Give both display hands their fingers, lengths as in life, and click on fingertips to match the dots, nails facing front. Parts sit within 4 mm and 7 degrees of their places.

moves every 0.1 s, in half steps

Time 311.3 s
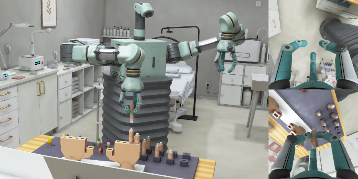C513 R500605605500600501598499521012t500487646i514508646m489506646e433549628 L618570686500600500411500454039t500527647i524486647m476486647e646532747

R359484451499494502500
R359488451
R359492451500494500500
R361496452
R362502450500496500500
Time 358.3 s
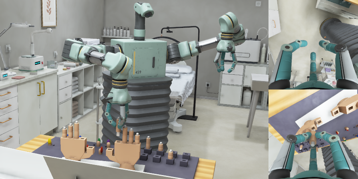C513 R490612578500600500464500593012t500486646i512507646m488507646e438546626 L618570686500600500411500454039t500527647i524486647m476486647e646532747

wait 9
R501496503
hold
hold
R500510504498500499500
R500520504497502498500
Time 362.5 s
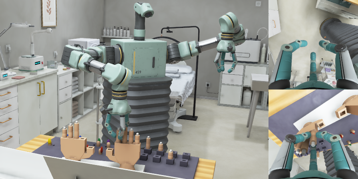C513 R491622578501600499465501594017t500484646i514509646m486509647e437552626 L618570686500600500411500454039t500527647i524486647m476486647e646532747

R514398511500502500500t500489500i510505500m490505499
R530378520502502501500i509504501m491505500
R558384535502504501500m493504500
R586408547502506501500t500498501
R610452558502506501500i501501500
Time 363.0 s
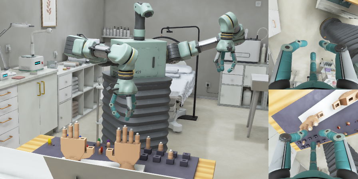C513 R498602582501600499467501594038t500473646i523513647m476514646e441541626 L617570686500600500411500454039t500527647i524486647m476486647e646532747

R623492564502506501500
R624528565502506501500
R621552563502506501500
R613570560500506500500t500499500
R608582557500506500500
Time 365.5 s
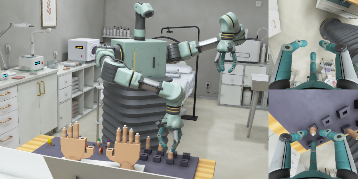C513 R547644606500600500477500597039t500472647i524514646m476514646e480567623 L618570686500600500411500454039t500527647i524486647m476486647e646532747

hold
R497512501t500505500i497498500m503498500
R497528501t500506500i496498500m504497500
R497542501t500506500i496498500
R497544501t500506500i496498500m504498500
R497536501t500506500i496498500m504498500
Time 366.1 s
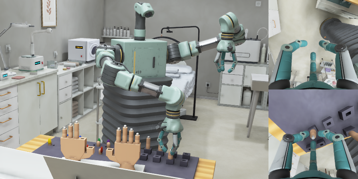C513 R547649606500600500477500597028t500479647i520512646m480511646e481570623 L618570686500600500411500454039t500527647i524486647m476486647e646532747

R496524502t500506500i496498500m504498500
R496512502t500506500i496497500m504498500
Rt500506500i496497500m504498500
Rt500501500i496497500m504497500
Ri496498500m499500500
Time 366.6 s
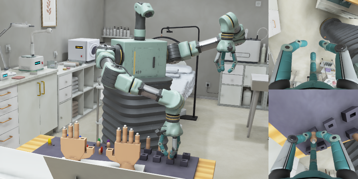C513 R547652606500600500476500597017t500485648i514508647m484509647e481572623 L618570686500600500411500454039t500527647i524486647m476486647e646532747

Rt500504498i499499499m502498499
R496498502t500513494i489494493m513493493
R498486503t500521489i479488486m524486485
R498466503t500522488i477487484m526485483
R495436501t500519490i480488487m523486486
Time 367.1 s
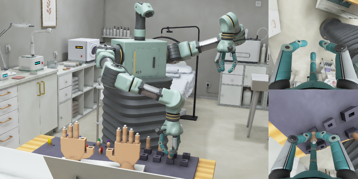C513 R547650606500600500477500597013t500488646i513507646m485509646e481571623 L618570686500600500411500454039t500527647i524486647m476486647e646532747

R490410501t500517491i481489488m521487487
R477388496500498500500
R463376487500496500500
R447372480m521486486
R435376476500496500500
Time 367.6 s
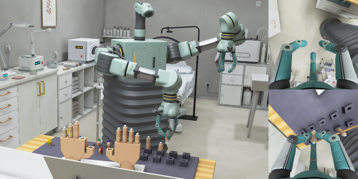C513 R541628604500600499475500597013t500488646i513507646m485510647e474558622 L618570686500600500411500454039t500527647i524486647m476486647e646532748

R426382472500494500500
R416388469
R408396466502494501500
R401402462502494501500
R396412459
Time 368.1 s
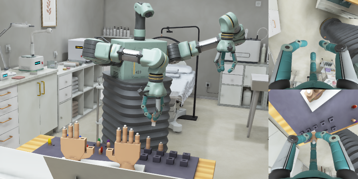C513 R524607597500600500471500596013t500488646i513507646m485509647e460544623 L618570686500600500411500454039t500527647i524486647m476486647e646532747

R390420458500494500500
R384432456
R379444453500494500500
R375466451500494500500
R374492450500494500500
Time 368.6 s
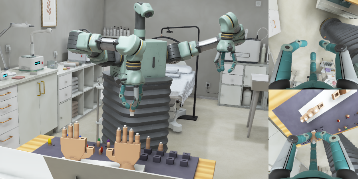C513 R501595587500600500467500595013t500488646i513507646m485509647e443537627 L618570686500600500411500454039t500527647i524486647m476486647e646532747

R382530455500494500500
R396562459
R421594472499496502500
R447610480499496502500
R468610491
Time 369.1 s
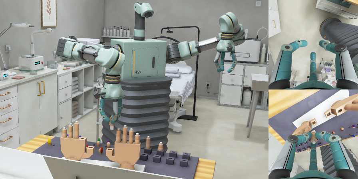C513 R483610580500600500464500593013t500488646i513507646m485509647e432544629 L617570686500600500411500454039t500527647i524486647m476486647e646532747

R485598498
R495572501
R498548503
R501524503
hold
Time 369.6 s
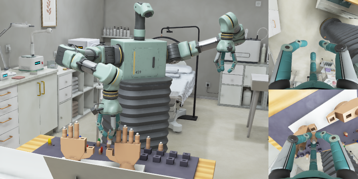C513 R482623580500600500464500593013t500488646i513507646m485509647e430552628 L618570686500600500411500454039t500527647i524486647m476486647e646532747

R501502503
hold
R498498503
hold
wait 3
Ri481490488m521485485
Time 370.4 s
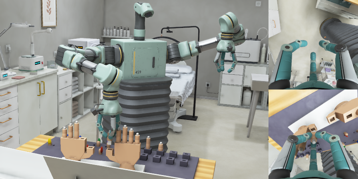C513 R482624580500600500464500593013t500488646i513507646m485509647e430553628 L618570686500600500411500454039t500527647i524486647m476486647e646532747

hold
R502496504
hold
hold
hold
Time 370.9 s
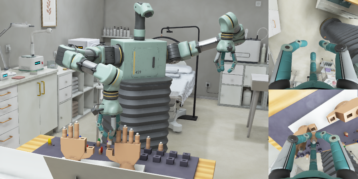C513 R482624580500600500464500593013t500488646i512508646m485509646e431553628 L618570686500600500411500454039t500527647i524486647m476486647e646532747

hold
R500510500501498498500
R500520500
R500526500
R500524500500498500500
R500520500
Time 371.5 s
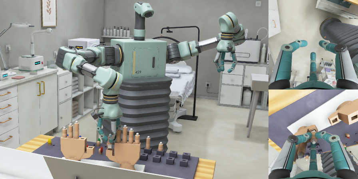C513 R482628579500600501463500593013t500488646i512508646m485509646e431555627 L618570686500600500411500454039t500527647i524486647m476486647e646532747

R499518502
R501514503e512504496
R500512504t499516491i481489488
R498508503
R499506502t499518490i479488486m524484483
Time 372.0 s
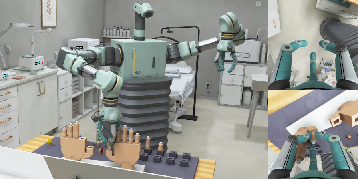C513 R482630579500600500463500593013t500488646i512507646m485509646e432555627 L618570686500600500411500454039t500527647i524486647m476486647e646532747

Rt499520489i476486484m526483481
R499504502t499523487i474485481m529482478
Rt499522487
Rt499522487
R498508503t499522487
R496518502
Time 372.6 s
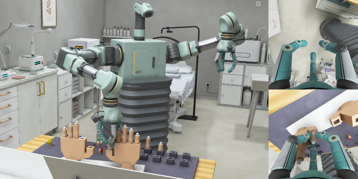C513 R482631579500600500463500593013t500488646i512507645m485509646e432555627 L618570686500600500411500454039t500527647i524486647m476486647e646532747

R495528501
R495536501
R495534501
hold
hold
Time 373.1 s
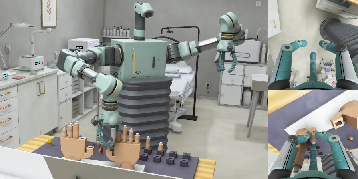C513 R482634579501600500463500593013t500488646i512507645m485509646e432558627 L618570687500600500411500454039t500527647i524486647m476486647e646532747

hold
R496518500
hold
R496516500t500518490i480488487m522487486
R497510501t500506497i493495496m508495496
R499502502t500499500i501500500m499500500
R501498503t500497500i502501500m499500500
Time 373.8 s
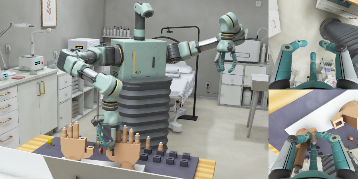C513 R482634579500600500463500593016t500487646i514509646m484511646e432558627 L618570686500600500411500454039t500527647i524486647m476486647e646532747

R500490504t500496500i502501500m498501500
R500468504t500496500i503501500m497501500
R500438504t500487500i511505500m489505500
R507402509i510505501m491504500
R511380516i506503501m495502500
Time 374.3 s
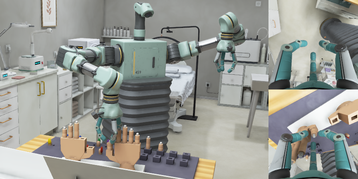C513 R483625579500600500463500593038t500474646i523513646m475515646e431554627 L618570686500600500411500454039t500527647i524486647m476486647e646532747

R524370526i502501501m500500501
R538374539
R561390555500494500500m501499500
R577414569500488500500
R590446584500476500500
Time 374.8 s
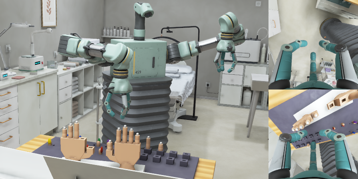C513 R493602588500600500459500591039t500473646i524514647m476514647e433541629 L618570686500600500411500454039t500527647i524486647m476486647e646532747

R597476591500466500500
R600504594500456500500
R601526593500452500500
R597546591502448501500
R593558586500448500500
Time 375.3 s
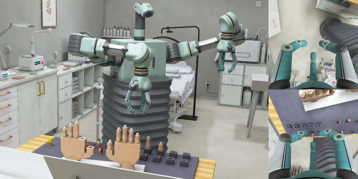C513 R513605606500600500433500575039t500473646i524514647m476514646e443540626 L618570686500600500411500454039t500527647i524486647m476486647e646532747

R590570584500448500500
R585578581501450498500e583532482
R581586576501450498500e582542484
R574594572501450498500
R564602564501452498500
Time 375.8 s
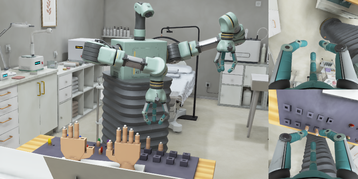C513 R530622621500600500412500547039t500473646i524514647m476514646e459547622 L618570686500600500411500454039t500527647i524486647m476486647e646532747

R557606557500454500500
R543602542500466500500
R528592528500478500500
R512570514501488498500
R502548508
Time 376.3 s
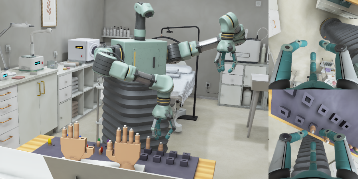C513 R538641628499600500404499528039t500473646i524514647m476514646e471559621 L618570686500600500411500454039t500527647i524486647m476486647e646532747

R498526503
R496510502498500499500
hold
hold
hold
hold
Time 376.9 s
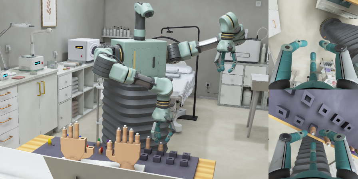C513 R538644629500600500404500528039t500473646i524514647m476514646e471561621 L618570686500600500411500454039t500527647i524486647m476486647e646532747

hold
R497498501
hold
R497498498
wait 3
R496498502
hold
hold
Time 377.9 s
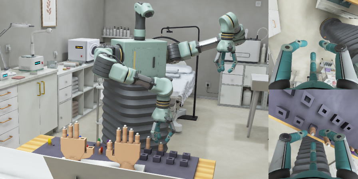C513 R537644628500600500404500528039t500473646i524514647m476514646e471561621 L618570686500600500411500454039t500527647i524486647m476486647e646532747

R499512502t500504500i496497500m504498500
R499528502
R499542502t500504500i495498500m504498500
R499544502t500504500i495498500m504498500
R499536502t500504500i495498500m504498500
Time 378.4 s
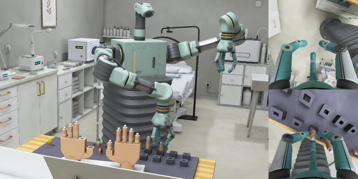C513 R538650628500600500404500528027t500478646i518511647m481511647e472565621 L618570686500600500411500454039t500527647i524486647m476486647e646532747

R496524502t500504500i495497500m504498500
R496512502t500504500i495497500m504498500
Rt500504500i495497500m504498500
Rt500504501i495497500m504497500
Rt500499500i499499499m501500500
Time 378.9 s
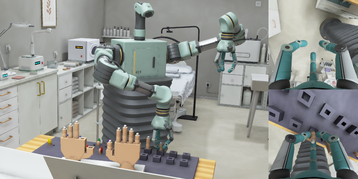C513 R538653628500600500404500528017t500483647i513508648m485509647e472567622 L618570686500600500411500454039t500527647i524486647m476486647e646532747

Rt500508496i488493493m511494494
R499496502t500517491i478487485m521488486
R499484502t500523487i472484478m528484479
R497464501i473485479
R494434499
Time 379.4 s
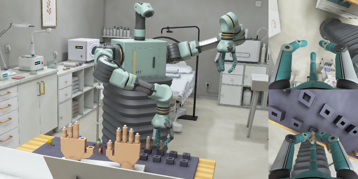C513 R538650628500600500404500528013t500485646i511507646m486508646e472566622 L618570686500600500411500454039t500527647i524486647m476486647e646532747

R485410494t500521488
R466392482500498500500
R444388469500496500500
R422396456
R404408445500494500500
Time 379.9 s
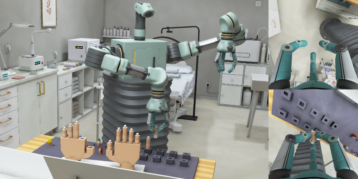C513 R529630623500600499404500526013t500485646i511507646m486508646e463553621 L618570686500600500411500454039t500527647i524486647m476486647e646532747

R392424438
R386438434502494501500
R380450431502494501500
R379460430500494500500
R377468429500494500500
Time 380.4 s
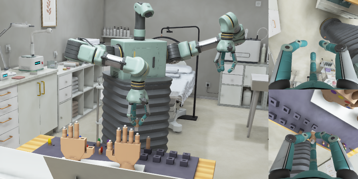C513 R506619609500600500402500522013t500485646i511507646m486508646e441545626 L618570686500600500411500454039t500527647i524486647m476486647e646532747

R377474429500494500500
R375480428500494500500i474485481m526483481
R375486428500494500500
R375492428499494502500
R377498429499494502500
